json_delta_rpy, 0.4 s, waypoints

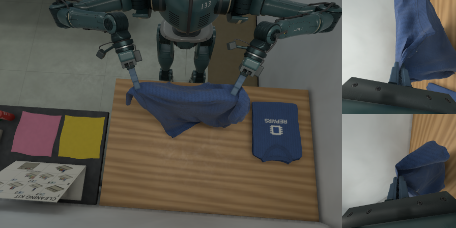R 483 -175 1335, 78 30 -55, -51 -21 -84, 3. L 481 170 1327, 77 -33 -55, -50 23 -83, 4. Base. Camera 731 -31 2018, -22 -2 -98, -7 100 -1

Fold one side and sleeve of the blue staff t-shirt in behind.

{"right": {"position": {"x": 21.4, "y": -0.7, "z": 85.2}, "rotation": {"roll": 4.0, "pitch": -10.2, "yaw": -1.3}, "grip": 0.00}, "left": {"position": {"x": 22.9, "y": 0.7, "z": 85.8}, "rotation": {"roll": -4.6, "pitch": -10.3, "yaw": 2.2}, "grip": 0.00}}
